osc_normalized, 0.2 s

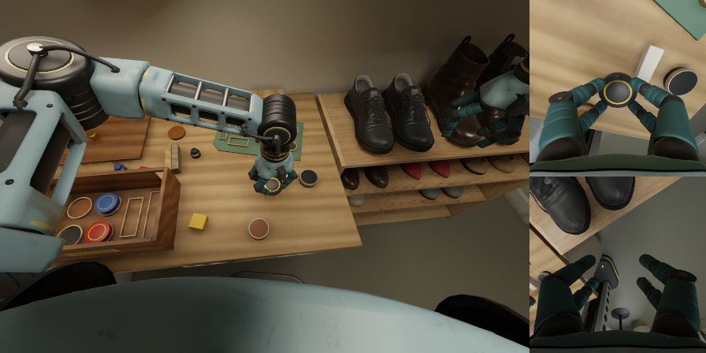R 474 -420 996, 0 0 -100, -33 -95 0, 57, tips 19 -37 130, 19 36 131, -19 36 131, -19 -36 131. L 380 5 867, 0 1 -100, 45 -90 -1, 30, tips 20 23 130, 19 -24 131, -19 -23 131, -19 24 131. Base. Camera 120 4 1347, 50 4 -87, 8 -100 0

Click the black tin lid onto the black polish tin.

[0.000, 0.000, 0.000, 0.000, 0.000, 0.000, -0.01, 0.000, 0.000, 0.000, 0.000, 0.000, 0.000, 0.000, 0.000, 0.000, 0.000, 0.000, 0.000, 0.069, -0.216, 0.052, 0.003, 0.003, 0.133, 0.72, 0.000, 0.000, 0.000, 0.000, 0.000, 0.000, 0.000, 0.000, 0.000, 0.000, 0.000, 0.000, 0.000, 0.000, 0.000]
